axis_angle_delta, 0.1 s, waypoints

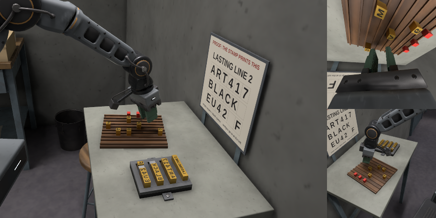R 551 273 932, 24 15 -96, -60 80 -3, 23. Camera 512 -533 1369, 9 89 -45, 99 -6 8

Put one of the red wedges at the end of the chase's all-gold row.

position: 0.5 4.8 0.2; rotation: 0.09 -0.14 -0.99 18.6
